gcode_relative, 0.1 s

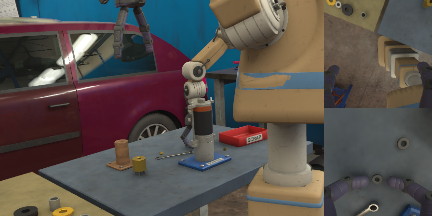R 391 -351 -1, 0 0 -100, -100 2 0, 27, tips 0 -22 130, 0 21 131. L 301 239 426, 0 0 -100, 0 -100 0, 126, tips 0 75 146, 0 -74 147. Base. Camera -158 1050 470, 43 -88 -19, -90 -43 -7

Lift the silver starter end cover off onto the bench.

T1 G91 G1 X0.4 Y-0.1 Z3.0 A0.0 B0.0 C0.0 S26.8
